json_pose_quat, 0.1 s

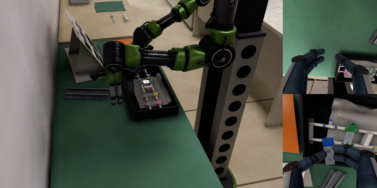R 252 -235 83, 1 -1 -100, -20 98 -2, 13, tips 0 -15 129, 12 15 130, -12 15 130. L 420 128 200, 0 0 -100, -3 -100 0, 26, tips 0 22 145, 12 -21 146, -12 -21 147. Base. Camera 523 984 864, -19 -78 -60, -97 24 0
{"right": {"position": [0.252, -0.235, 0.083], "rotation": [0.004, -0.101, 0.995, -0.008], "gripper": 0.013, "thumb": [0.000, -0.015, 0.129], "index": [0.012, 0.015, 0.130], "middle": [-0.012, 0.015, 0.130]}, "left": {"position": [0.420, 0.128, 0.200], "rotation": [0.002, -1.000, 0.016, 0.001], "gripper": 0.026, "thumb": [0.000, 0.022, 0.145], "index": [0.012, -0.021, 0.146], "middle": [-0.012, -0.021, 0.147]}, "base": [0.000, 0.000, 0.000]}

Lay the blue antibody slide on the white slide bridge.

{"right": {"position": [0.220, -0.241, 0.064], "rotation": [0.000, -0.014, 1.000, -0.016], "gripper": 0.010, "thumb": [0.000, -0.013, 0.128], "index": [0.012, 0.014, 0.129], "middle": [-0.012, 0.014, 0.130]}}
